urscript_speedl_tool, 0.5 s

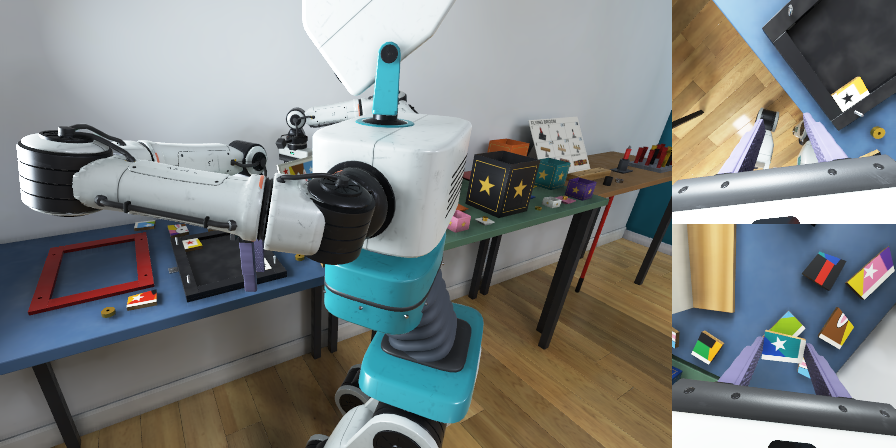R -118 434 1180, 1 100 1, -78 0 62, 67. L -163 433 667, 0 100 1, 4 -1 100, 64. Base. Camera 1323, 1 42 91, 100 -3 0

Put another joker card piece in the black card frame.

speedl(in_tool([0.218, 0.033, 0.001, -0.01, 0.00, -1.20]), a=5) # right
rq_move(131) # right
speedl(in_tool([0.127, -0.168, -0.013, 0.00, 0.02, 0.92]), a=5) # left
rq_move(127) # left
set_base([0.000, 0.000, 0.000])
